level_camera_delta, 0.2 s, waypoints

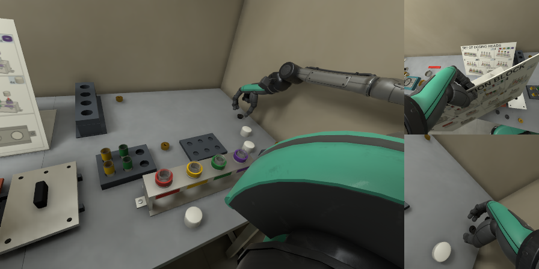R 220 331 585, -2 100 2, -62 -2 79, 39, tips 15 20 124, 24 73 125, 6 74 125, -10 40 66, -22 39 60. L -415 -56 15, 29 94 19, 82 -14 -56, 0, tips 15 -37 124, 21 -48 125, 4 -49 123, -13 -47 121, -28 -49 109. Base. Head -52 32. Camera 392, 12 63 77, 98 -18 0

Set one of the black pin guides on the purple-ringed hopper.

R511518523499520499501t500501500i500500500m500500500r500500500l501500500 L500499500500500500500t504462479i497532480m500504498r502507496l500500500 B500500500
